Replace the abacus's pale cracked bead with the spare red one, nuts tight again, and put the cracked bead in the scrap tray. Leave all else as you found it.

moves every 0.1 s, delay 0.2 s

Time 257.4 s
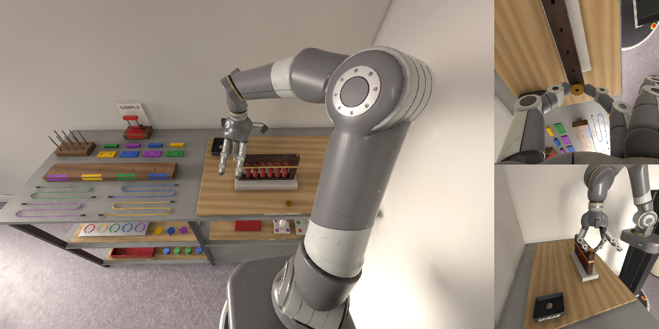C549 R493638387500600500474500403022t500477676i530620661m500523677r470624657e543533311

R500500500500507500500t500510497i500494505r500492506
R500500500500526500500i500496503r500492506
R500499500500544500500i500496502r500492505
R499499501500550500500i500497502m500484495r500492505
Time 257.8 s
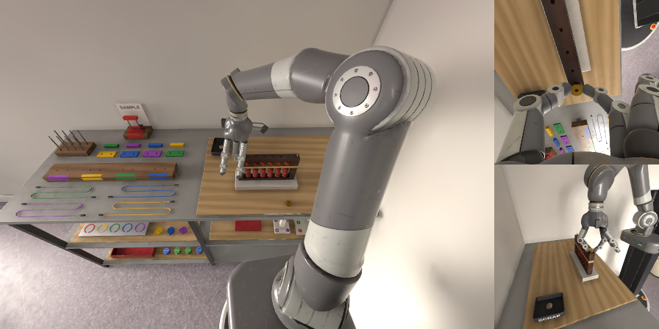C549 R492639387500600500464500407019t500478675i530612667m500520677r470615665e542532311

R499500501500551500500i500498501r500492505
R500499501500551500500i500495503r500492505
R500499501500551499500r500492505
R500500502501551499500i500495503m500484494r500492504
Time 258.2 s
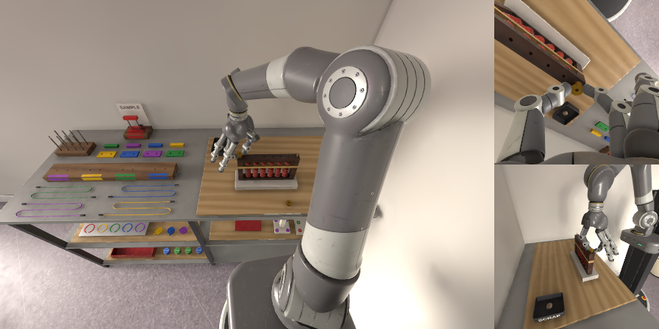C549 R492638387500600499406499467019t500478675i530608670m500520678r470604672e538531309

R500500502501551500500
R500500502500550500500i500497502
R500500502500549500500t500510496r500497501
R501500502500549500500
